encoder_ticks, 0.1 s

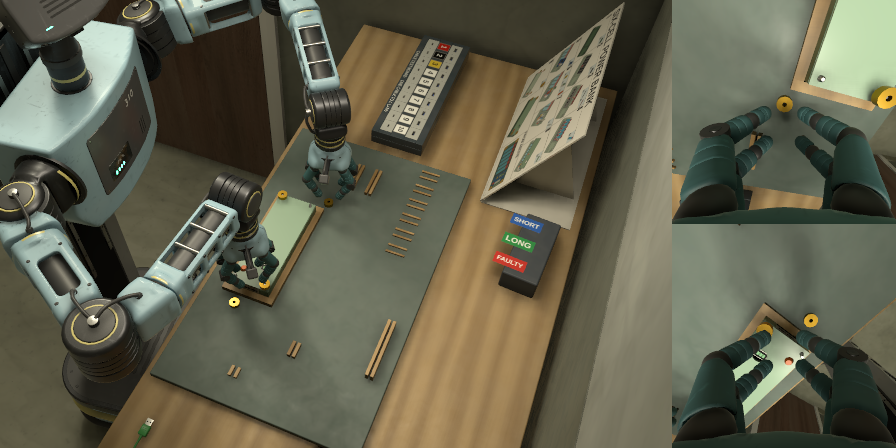R joints 92 45 -92 123 -89 89 47, 378 -117 82, 0 0 -100, -86 -51 0, 25, tips 18 -21 131, 19 21 131, -19 21 131, -19 -21 131. L joints 102 40 -109 103 -83 77 -113, 465 143 53, 0 0 -100, -99 -10 0, 26, tips 18 21 131, 19 -21 131, -19 -21 131, -19 21 131. Torso joints 633. Base. Camera 716 -782 1199, -15 58 -80, 97 25 0
3097,2559,1003,3447,1035,3057,2587,25,18,-21,131,19,21,131,-19,21,131,-19,-21,131,3210,2499,806,3224,1099,2923,767,26,18,21,131,19,-21,131,-19,-21,131,-19,21,131,633,0,0,2048

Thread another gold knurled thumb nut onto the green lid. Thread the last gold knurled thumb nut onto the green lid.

3092,2592,1009,3487,1035,3061,2260,25,18,-21,131,19,21,131,-19,21,131,-19,-21,131,3210,2499,807,3225,1098,2923,767,26,18,21,131,19,-21,131,-19,-20,131,-19,21,131,633,0,0,2048
